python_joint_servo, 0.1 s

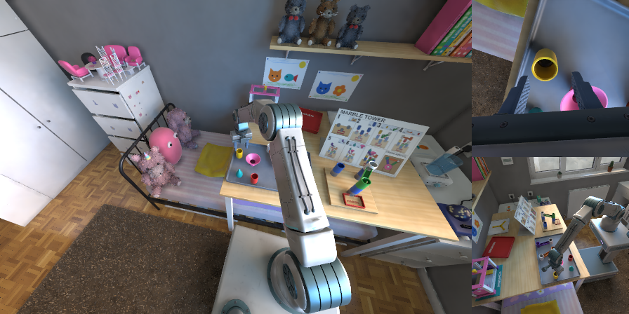R joints -24 56 8 72 -9 53 5, 616 301 99, 0 -1 -100, 48 -88 1, 56. Torso joints 528. Base. Camera -3 170 783, 61 16 -78, 25 -97 0
arm.servo_j([-0.421, 0.978, 0.136, 1.265, -0.155, 0.918, 0.089])
arm.gripper.move(0.056)
torso.move(0.528)
base.move(0.000, 0.000, 0.000)

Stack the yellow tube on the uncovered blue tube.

arm.servo_j([-0.427, 0.995, 0.141, 1.247, -0.152, 0.914, 0.091])
